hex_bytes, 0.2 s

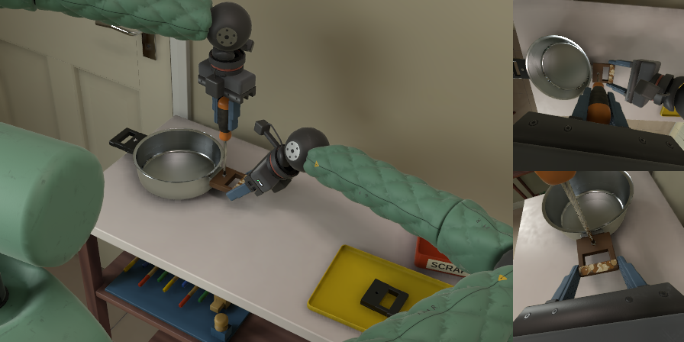R 8 925 1108, -59 73 34, 50 0 87, 66. L -30 772 1129, 0 100 1, 77 1 -64, 28. Base. Camera 972, 3 62 78, 100 -4 0

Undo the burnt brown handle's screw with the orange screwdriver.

8008008008008008007CA8168038078067FA38BFFF800800800
